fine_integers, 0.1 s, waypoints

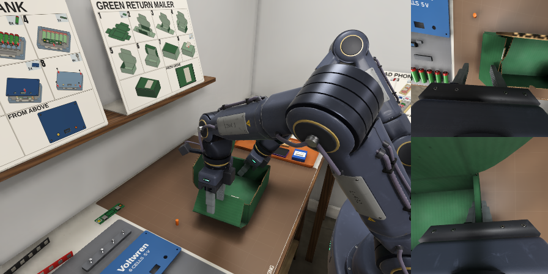R 517 -106 23, 51 4 -86, 9 -100 0, 9. L 467 187 111, 0 0 -100, 8 -100 0, 50. Base. Camera 192 696 593, 46 -77 -45, -86 -52 0
51662,-10591,2318,-30071,-1318,-8299,945,46677,18747,11059,-31391,-1224,-18,4991,0,0,0

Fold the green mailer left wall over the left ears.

51941,-10757,1543,-30004,-1072,-8530,809,46797,18736,10982,-31418,-1212,-48,5011,-1,2,2
